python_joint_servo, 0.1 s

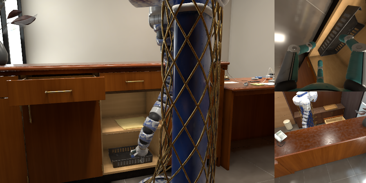R joints -78 -13 12 23 -5 -25 138, 347 -324 246, 38 -41 -83, 58 -60 55, 84, tips 0 -23 146, 55 32 147, -55 31 147. Torso joints 426. Camera -393 1058 1012, 47 -87 -16, -88 -48 -1
arm.servo_j([-1.356, -0.230, 0.202, 0.403, -0.090, -0.442, 2.402])
arm.gripper.move(0.084)
arm.move_thumb(0.000, -0.023, 0.146)
arm.move_index(0.055, 0.032, 0.147)
arm.move_middle(-0.055, 0.031, 0.147)
torso.move(0.426)

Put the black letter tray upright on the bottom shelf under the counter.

arm.servo_j([-1.359, -0.230, 0.198, 0.404, -0.095, -0.444, 2.400])
